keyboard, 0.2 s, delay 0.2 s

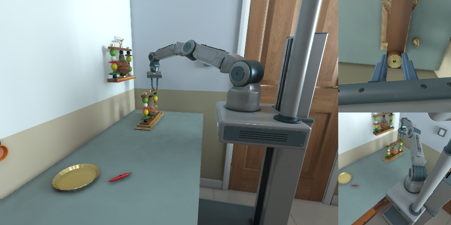R -109 200 1360, 0 100 0, -100 0 0, 25. Base. Camera 434, 0 28 96, 100 -1 0

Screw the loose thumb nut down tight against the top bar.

> e19 x25
